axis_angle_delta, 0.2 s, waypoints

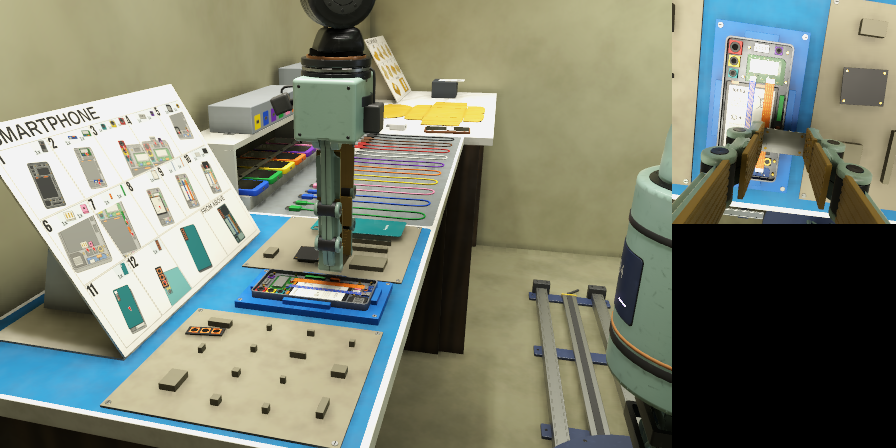R 573 240 865, 1 -1 -100, 1 -100 1, 44. Camera 363 976 1181, 26 -90 -35, -96 -27 -1

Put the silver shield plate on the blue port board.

position: -3.1 1.8 -0.6; rotation: 0.26 0.95 0.14 1.0; gripper: 4.2
